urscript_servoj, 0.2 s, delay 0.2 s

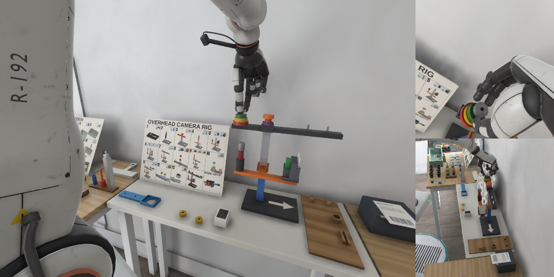R joints -8 4 93 -5 54 -30, 657 128 381, 1 1 -100, 95 32 1, 30, tips 19 39 176, 39 88 179, 9 92 177, -14 59 88, -31 57 80. Torso joints 472. Camera 74 -211 481, 72 62 -31, 65 -76 1
servoj([-0.1311, 0.0744, 1.6188, -0.0820, 0.9388, -0.5158])
rq_move(199)
set_thumb([0.019, 0.039, 0.176])
set_index([0.039, 0.088, 0.179])
set_middle([0.009, 0.092, 0.177])
set_ring([-0.014, 0.059, 0.088])
set_little([-0.031, 0.057, 0.080])
set_torso([0.472])

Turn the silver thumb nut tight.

servoj([-0.1310, 0.0747, 1.6185, -0.0829, 0.9389, -0.5147])
rq_move(250)
set_thumb([0.016, 0.058, 0.173])
set_index([0.037, 0.072, 0.176])
set_middle([0.014, 0.083, 0.175])
set_little([-0.030, 0.057, 0.079])
